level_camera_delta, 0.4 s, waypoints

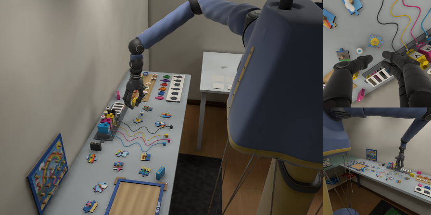R -157 936 1527, -9 100 -4, -74 -9 -66, 24, tips 0 -24 177, 15 23 178, -15 23 178. Base. Camera 1842, 1 53 85, 100 -1 0

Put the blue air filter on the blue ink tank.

R546540545503500497499t500500500i500500500m500500500 B500500500
